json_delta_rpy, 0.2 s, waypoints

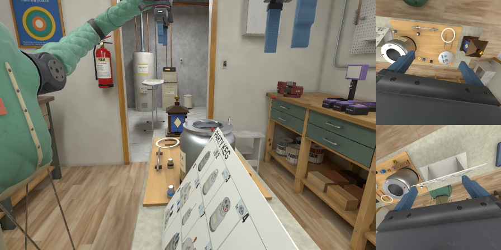R 765 -121 1224, 0 0 -100, 0 -100 0, 110. L 478 485 1283, 0 0 -100, 0 100 0, 110. Base. Camera 625 -496 1189, -4 96 -27, 100 4 1

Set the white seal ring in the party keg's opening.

{"right": {"position": {"x": 0.4, "y": -0.4, "z": -0.2}, "rotation": {"roll": 0.1, "pitch": -0.1, "yaw": 0.0}}, "left": {"position": {"x": 0.3, "y": -0.1, "z": -0.2}}, "base": {"forward": 14.8, "left": -6.6, "turn_left": 0.8}}
